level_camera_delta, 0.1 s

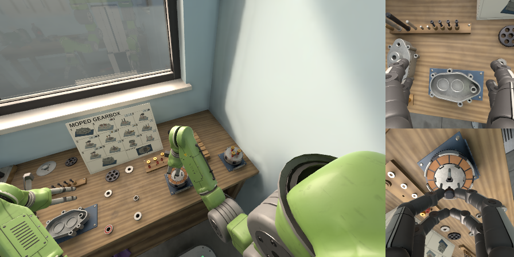R -92 654 361, -21 98 3, -11 1 -99, 12, tips 18 -14 146, 18 14 146, -18 6 143, -18 -7 143. L -554 608 198, -29 91 30, 89 15 43, 126, tips 18 74 147, 18 -74 147, -18 -74 147, -18 74 147. Base. Camera 774, 0 72 70, 100 0 0

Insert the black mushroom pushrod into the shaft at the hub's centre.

R500503500499500500488t500503499i500496499m500504502r500496502 L500500501 B500500500
